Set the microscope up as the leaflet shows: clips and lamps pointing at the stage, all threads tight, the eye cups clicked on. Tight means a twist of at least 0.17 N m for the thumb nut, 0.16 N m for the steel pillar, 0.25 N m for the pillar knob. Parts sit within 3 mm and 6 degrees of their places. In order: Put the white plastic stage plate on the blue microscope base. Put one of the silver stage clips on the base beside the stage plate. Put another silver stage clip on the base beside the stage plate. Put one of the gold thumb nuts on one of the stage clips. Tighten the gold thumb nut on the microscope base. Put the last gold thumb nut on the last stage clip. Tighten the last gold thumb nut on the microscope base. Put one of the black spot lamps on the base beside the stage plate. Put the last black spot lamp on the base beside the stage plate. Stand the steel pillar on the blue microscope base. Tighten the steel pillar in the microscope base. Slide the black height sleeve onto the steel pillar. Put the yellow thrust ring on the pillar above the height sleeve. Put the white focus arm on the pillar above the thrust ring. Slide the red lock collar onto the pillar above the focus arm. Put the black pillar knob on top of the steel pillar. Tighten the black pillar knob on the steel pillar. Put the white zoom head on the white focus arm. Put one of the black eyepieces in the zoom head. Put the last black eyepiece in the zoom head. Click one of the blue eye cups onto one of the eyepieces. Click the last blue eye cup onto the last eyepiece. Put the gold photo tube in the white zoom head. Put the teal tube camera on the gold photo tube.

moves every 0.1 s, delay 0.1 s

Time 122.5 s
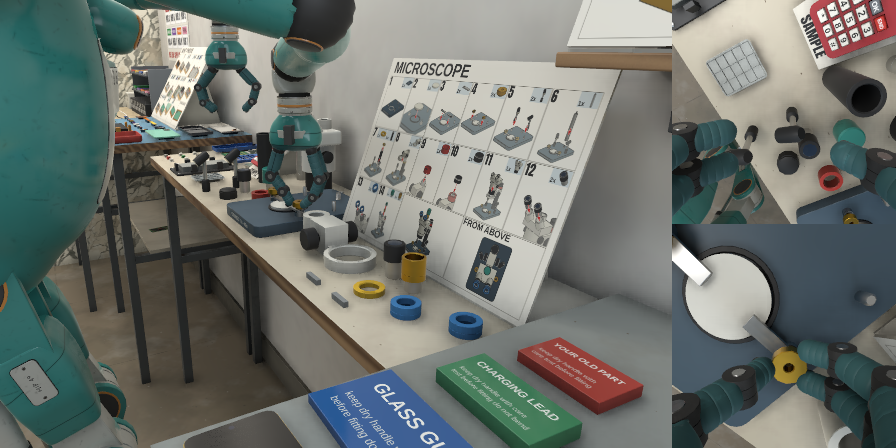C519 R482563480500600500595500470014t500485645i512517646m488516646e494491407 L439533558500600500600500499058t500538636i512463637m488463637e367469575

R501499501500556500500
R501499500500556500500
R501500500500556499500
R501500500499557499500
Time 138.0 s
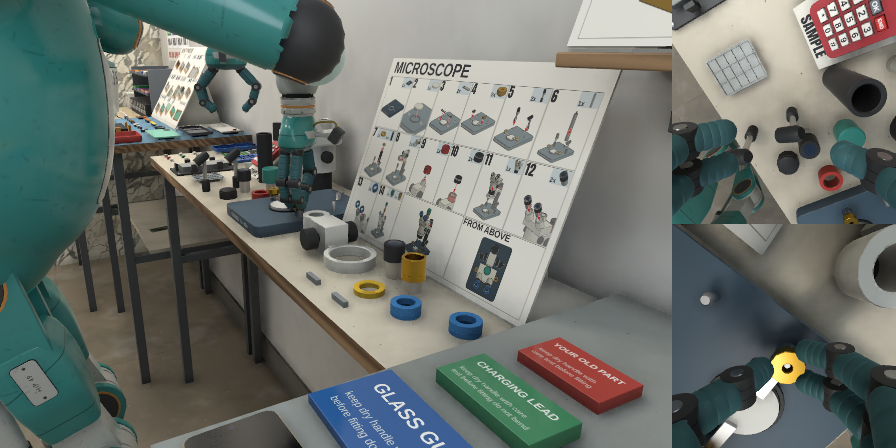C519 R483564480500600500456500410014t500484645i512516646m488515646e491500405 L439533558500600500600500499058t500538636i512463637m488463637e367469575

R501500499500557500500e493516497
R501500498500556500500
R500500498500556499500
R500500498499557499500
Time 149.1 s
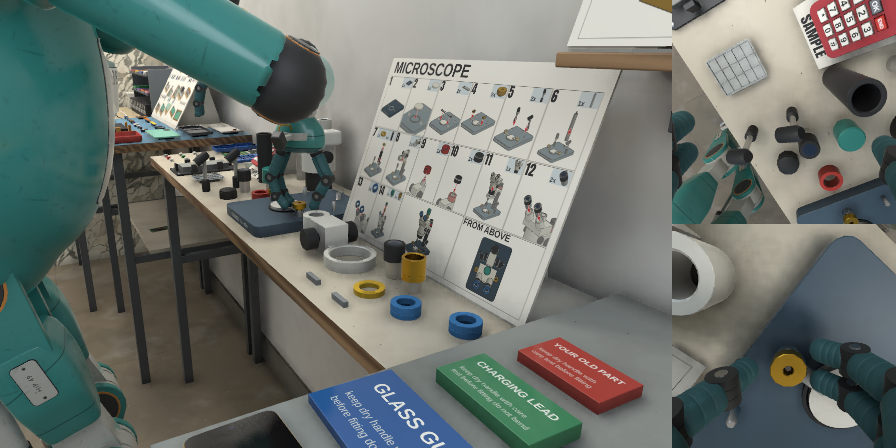C519 R484564479499600500406500534034t500474645i512525647m488525647e486510404 L439533558500600500600500499125t500572646i512430647m488430647e367469575

Lm500497500
Li500499500
R500496500 L500500500500499500500t500491500i500509500m500509500
R500488500 L500501499500497500500t500487500i500513500m500513500
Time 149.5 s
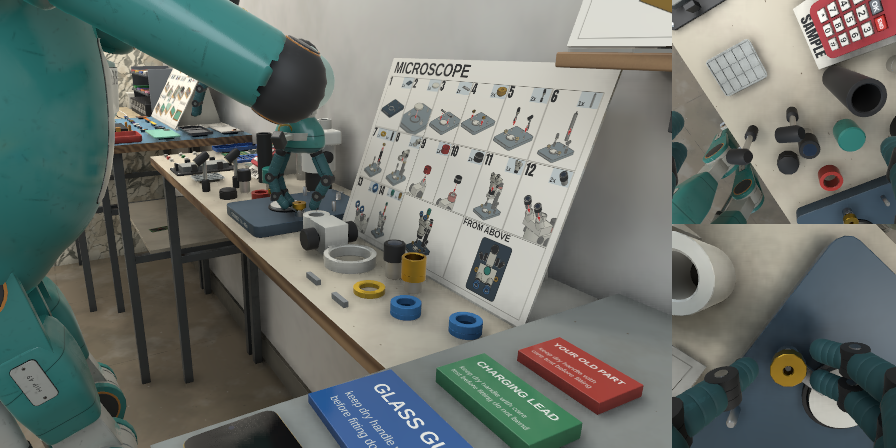C519 R484564479499600500406500534034t500474645i512525647m488525647e486510404 L439533558500600500600500500126t500575645i512426646m488426647e367469575

R504480492 L499501498500494500500t500488500
R511476478 L498502498500492500500t500491500i500511500m500510500
R519476465 L498502497500490500500t500494500i500512500m500511500
R524476456500500500500 L497502496500487500500t500494500i500512500m500512500
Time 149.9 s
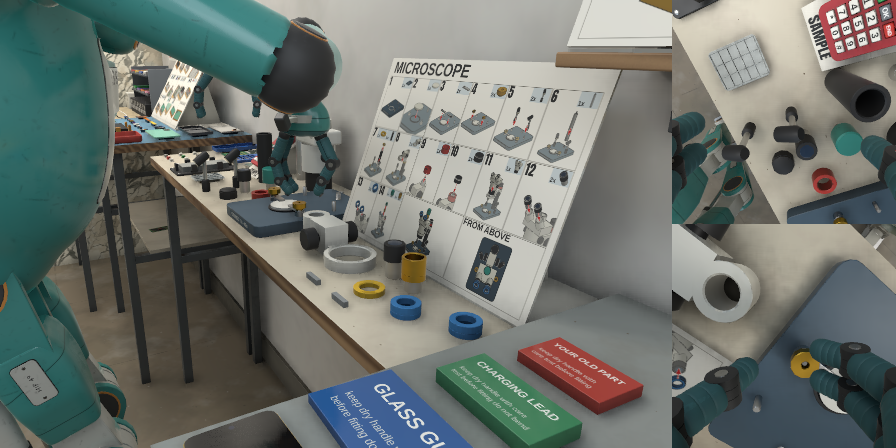C519 R487555473500600500406500534034t500474645i512525647m488525647e489506400 L439534557500600500600500509102t500560646i512442647m488441647e366469575

R526476451e510474451 L497503496500485500500t500494500i500511500m500511500
R526477450500500500500e507470450 L496504495500482500500t500493500i500512500m500511500
R526476451 L495505494500480501500t500493500i500512500m500512500
R525477450 L495505494500479501500t500492500i500512500m500512500
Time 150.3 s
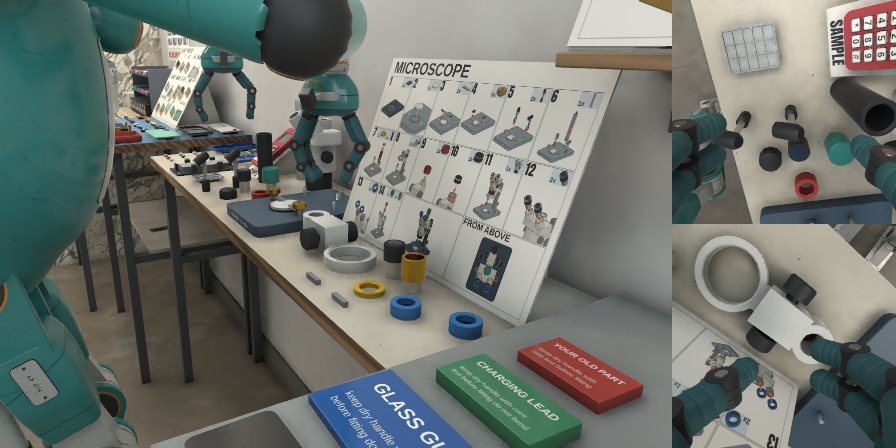C519 R499545451500600500406500534034t500474645i512525647m488525647e493496379 L437535555500600500594500534081t500553646i512456647m488455647e366470575

R525478453 L496504494500478500500t500492500i500512500m500512500e498498501
R523480457 L496504494500478500500t500491500i500505500m500506500
R518484466 L495504494500478500500t500491500i500505500m500505500
R512488477 L495504494500478500500t500490500i500503500m500504500
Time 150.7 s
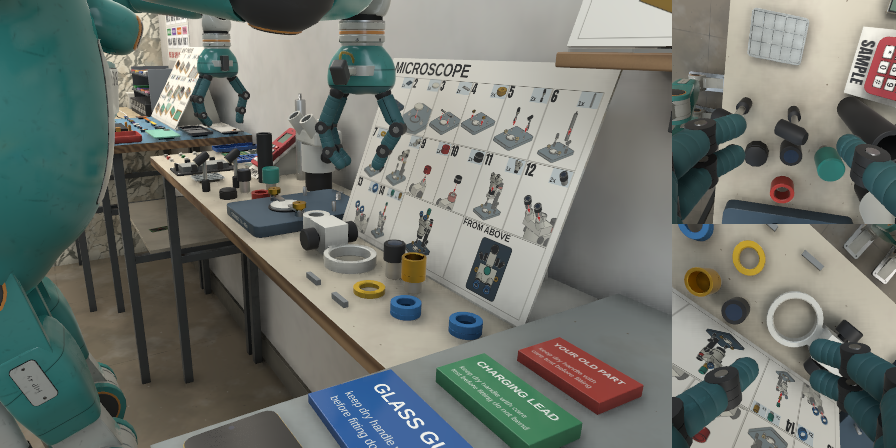C519 R509535431500600500406500534034t500474645i512525647m488525647e490487360 L435537552499600500577500563060t500543646i512467647m488466647e365470575

R506494488 L495505494500478500500i500501500m500501500
R503498495 L496505494500478500500t500497499i500504499m500505499
L496505494500478500500t500497500i500501500m500502500
L495505494500478500500t500498500i500502500m500502500
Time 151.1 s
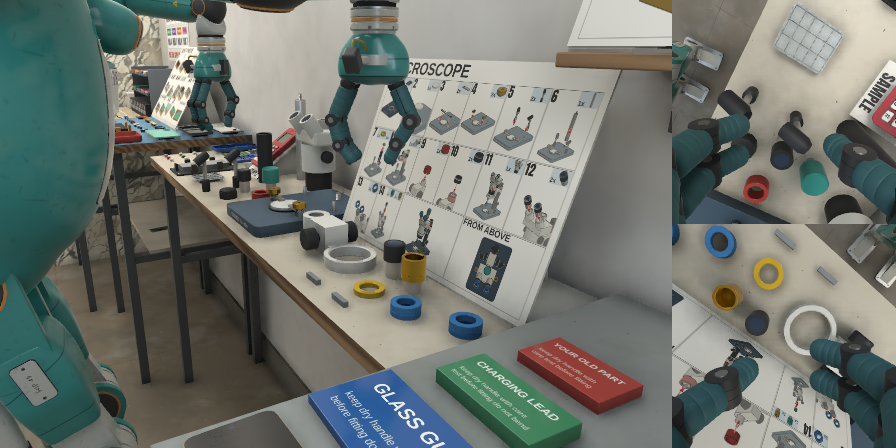C519 R512533427500600500406500534034t500474645i512525647m488525647e489483355 L433539549500600500552500586049t500535646i512470646m488470647e364471575

L495504494500478500500t500494499i500503499m500503499
L496504494500477500500t500499500i500501500m500501500
L496505494500478500500t500498500i500499500m500499500
L495505493500478500500
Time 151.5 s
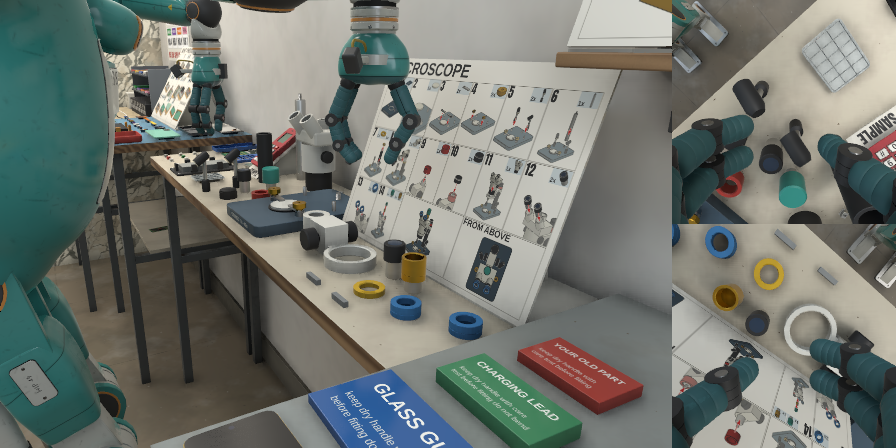C519 R512533427500600500406500534034t500474645i512525647m488525647e489483355 L431541547500600500520500598043t500532645i512472646m488472646e363472575

L495504494500478500500
L496504494499478500500e499500500
L496505494499479500500e499499500
L496504495500480500500
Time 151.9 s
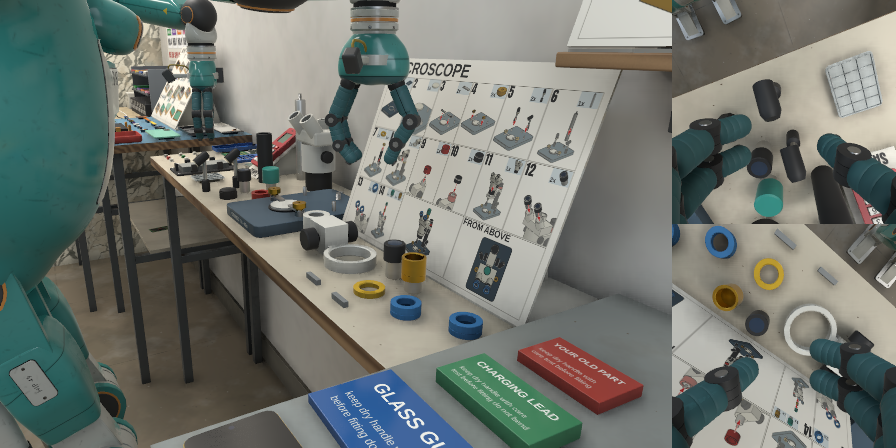C519 R512533427500600500406500534034t500474645i512525647m488525647e489483355 L429543544500600499486501599044t500531646i512470646m488470646e362473575

L496504495500482500500
L496504495500484500500
L497503496500487501500
L498502497500490501500
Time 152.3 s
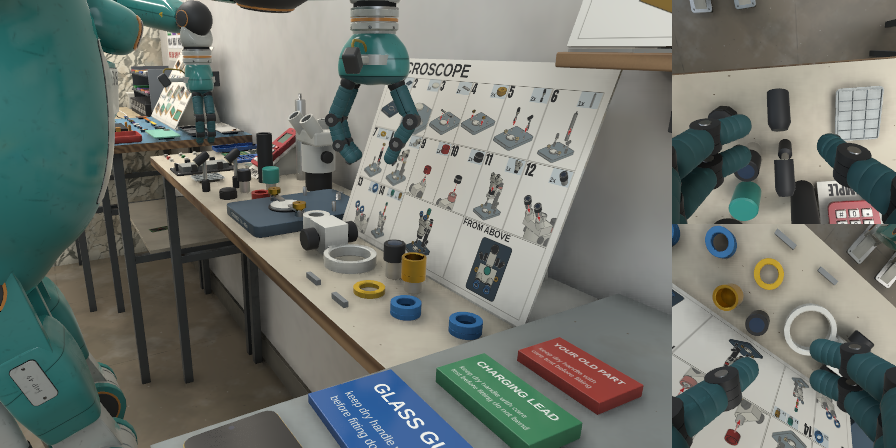C519 R512533427500600500406500534034t500474645i512525647m488525647e489483355 L427545542500600500460500592044t500531646i512470646m488470646e362474575

L499501498500492500500
L499501499500494500500
L499501499500497500500
hold
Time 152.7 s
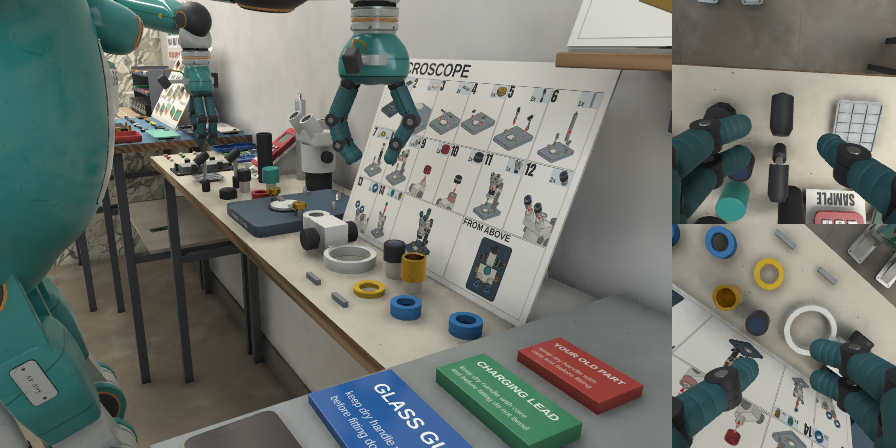C519 R512533427500600500406500534034t500474645i512525647m488525647e489483355 L427546541500600500450500587044t500531646i512470646m488470646e362475575

hold
hold
L500507501500501500500
L499516501500502500500
L499524501
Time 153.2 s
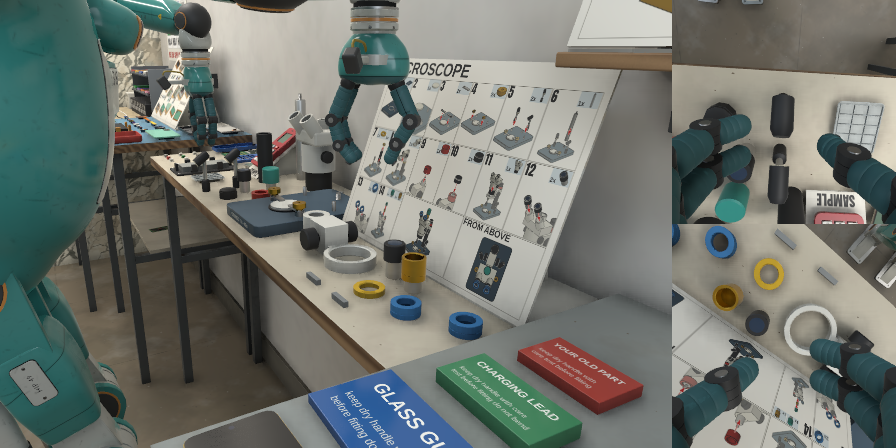C519 R512533427500600500406500534034t500474645i512525647m488525647e489483355 L427547541500600500451500587044t500531646i512470646m488470646e362475575

L500528501
L500530500
L500530499
L500527499
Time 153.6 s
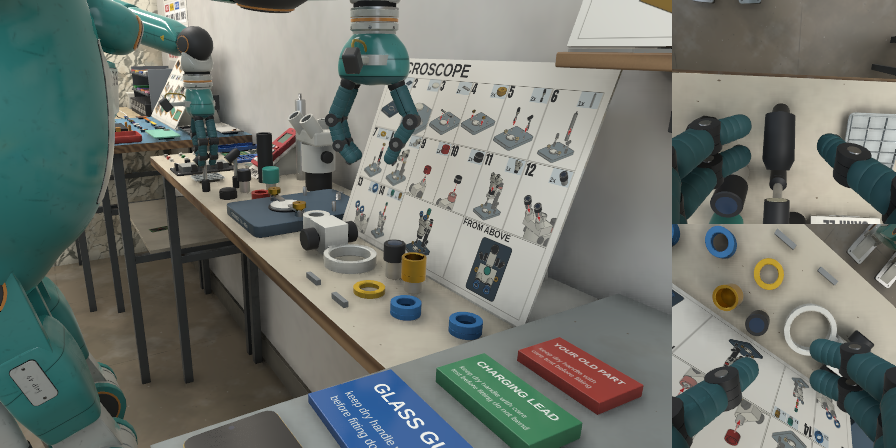C519 R512533427500600500406500534034t500474645i512525647m488525647e489483355 L427559541499600500452500588044t500531646i512470646m488470646e363482574

L500523500
L500517500
L499510500
L500504500
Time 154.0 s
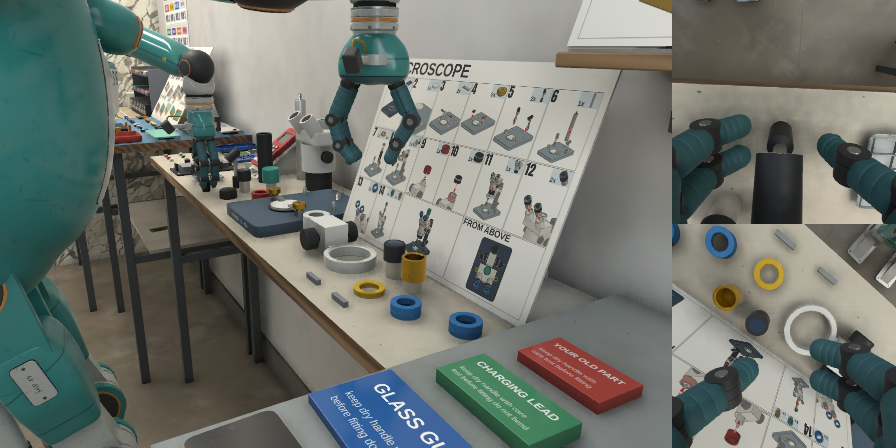C519 R512533427500600500406500534034t500474645i512525647m488525647e489483355 L427569541499600500452500588044t500531646i512470646m488470646e363488573

hold
hold
Lt500496500i500504500m500504500
Lt500495500i500505500m500505500
Lt500495500
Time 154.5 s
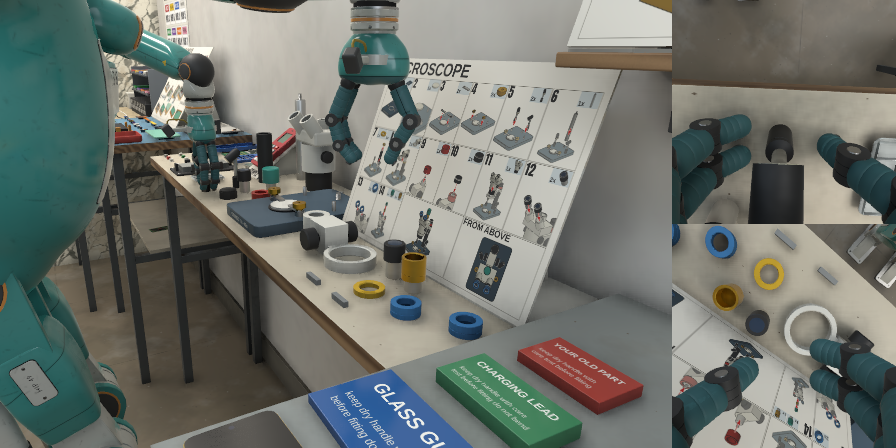C519 R512533427500600500406500534034t500474645i512525647m488525647e489483355 L427570541500600500452500588043t500530646i512471646m488470646e363489573

Lt500495500i500504500m500505500
Lt500495500i500504500m500505500
Lt500495500i500504500m500505500
Lt500495500i500504500m500505500
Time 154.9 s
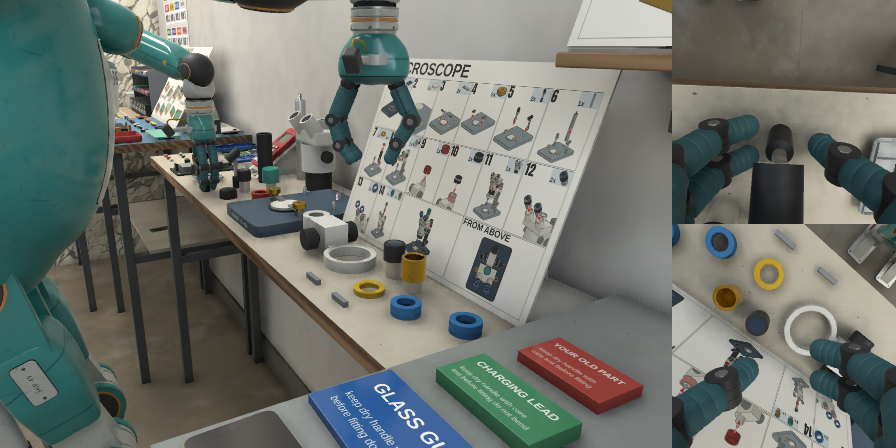C519 R512533427500600500406500534034t500474645i512525647m488525647e489483355 L427570541500600500452500588031t500524646i512476646m488477646e363489573

Lt500495500i500504500m500505500
Lt500495500i500504500m500505500
Lt500495500i500504500m500505500
Lt500495500i500504500m500505500
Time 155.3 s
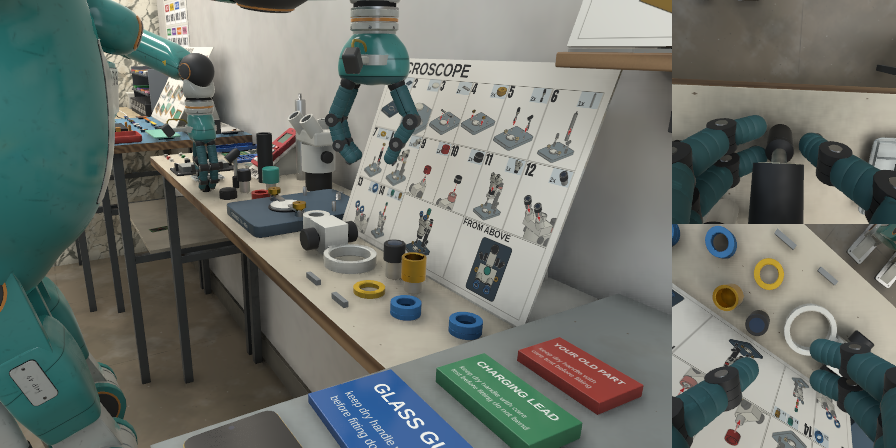C519 R512533427500600500406500534034t500474645i512525647m488525647e489483355 L427570541500600500452500588020t500518645i512481646m488482646e363489573

Lt500495500i500504500m500505500
Lt500495500i500504500m500505500
Lt500500499i500504500m500499500
Lt500501499i500504500m500499499
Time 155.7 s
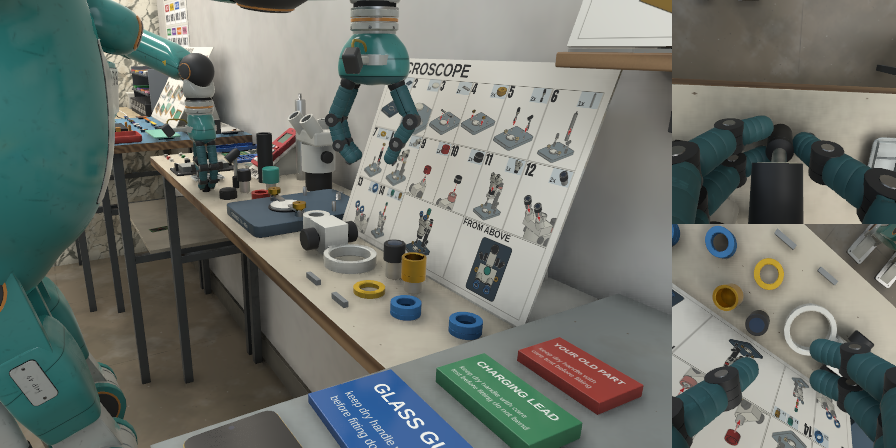C519 R512533427500600500406500534034t500474645i512525647m488525647e489483355 L427570541500600500452500588011t500514646i512485646m488486647e363489573

Li500504500
Li500505500
L500496500i500505500
L500490500i500505500e500491502
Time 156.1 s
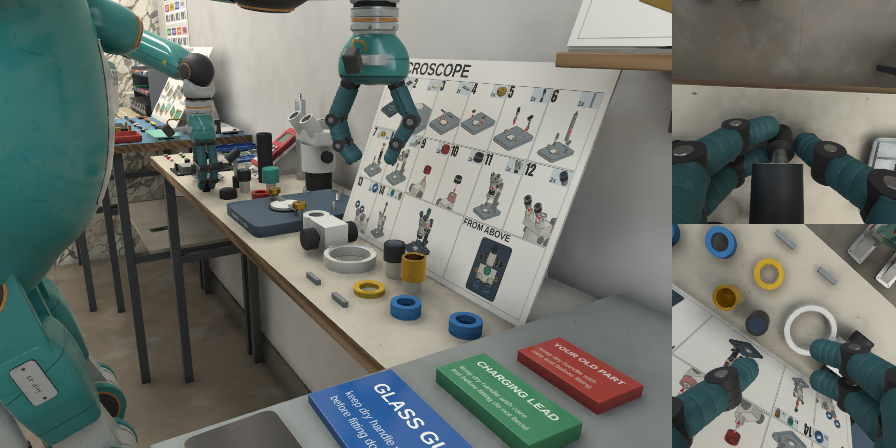C519 R512533427500600500406500534034t500474645i512525647m488525647e489483355 L427570541500600500452500588011t500515645i512489647m488485646e363489573

L500484500i500505500
L500481500t500497499i500502499m500502500
L500481501t500494498i500503498m500505499
L501482501t500493498i500503498m500506499
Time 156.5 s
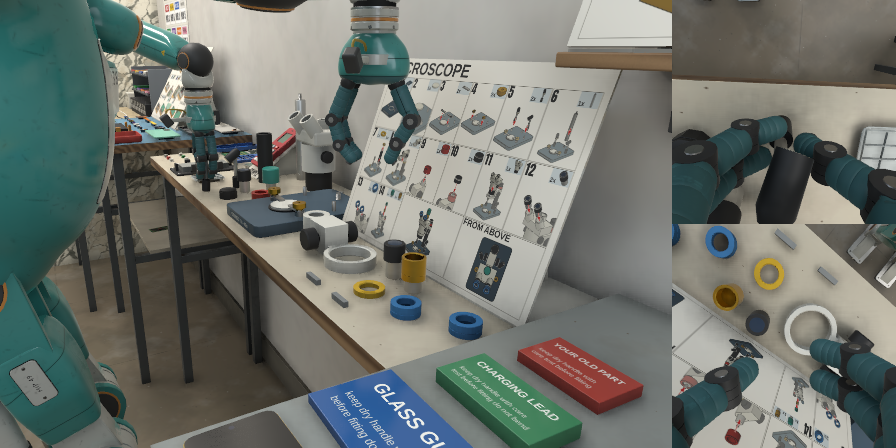C519 R512533427500600500406500534034t500474645i512525647m488525647e489483355 L427564541500600500452500588009t500515645i512494647m488485646e363484574

L500490500t500499501i500501501m500502501
L500496500t500504502i500498501m500503501
Lm500503501
Lm500505500
